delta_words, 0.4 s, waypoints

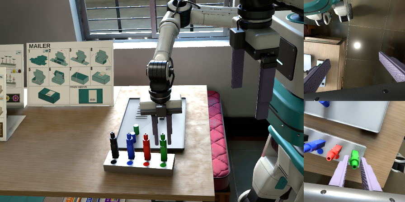R -10 697 924, 0 100 1, 100 0 0, 30. L 188 391 661, 0 100 0, 16 0 -99, 128. Base. Camera 1591, -3 51 86, 100 7 0

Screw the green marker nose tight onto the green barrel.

R right 0 ccw 23
